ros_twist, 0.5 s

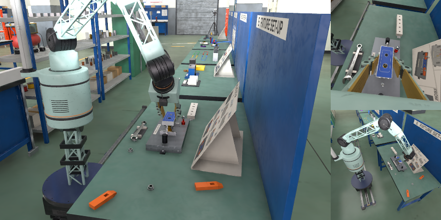R -440 -645 117, 60 -12 -79, -20 -98 -1, 55. Base. Camera -1640 -616 586, 94 -1 -35, -1 -100 0

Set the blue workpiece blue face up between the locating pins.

twist: {linear: {x: 0.004, y: -0.001, z: -0.026}, angular: {x: 0.00, y: 0.00, z: 0.00}}
gripper: {position: 0.047}
cmd_vel: {linear: {x: 0.000, y: 0.000}, angular: {z: 0.000}}
